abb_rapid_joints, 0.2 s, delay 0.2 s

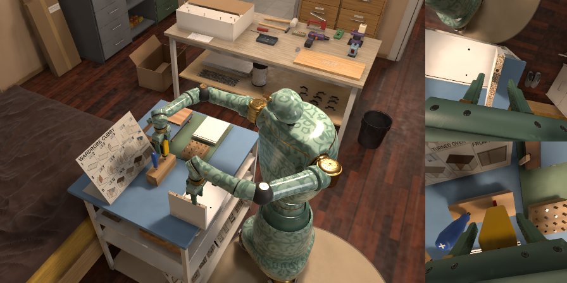R joints 100 67 -90 82 -126 109 40, 519 -469 170, -1 -1 -100, -86 -51 1, 75. L joints 104 -3 -87 60 130 -115 42, 552 -44 217, 0 0 -100, 86 51 0, 44. Torso joints 270. Base. Camera 1042 882 1562, -38 -62 -69, -85 52 0
T_ROB_R: MoveAbsJ [99.8,66.7,-90.3,82.5,-125.7,108.9,39.9], vmax, fine, tool0;
T_ROB_R: g_MoveTo 74.8;
T_ROB_L: MoveAbsJ [103.9,-2.6,-87.4,60.2,129.7,-114.8,41.8], vmax, fine, tool0;
T_ROB_L: g_MoveTo 44.5;
Set_torso [270.2];
Set_base [0.0,0.0,0.0];

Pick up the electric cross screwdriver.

T_ROB_R: MoveAbsJ [98.0,66.8,-90.0,82.6,-125.2,106.7,41.0], vmax, fine, tool0;
Set_base [-0.1,-0.1,0.0];
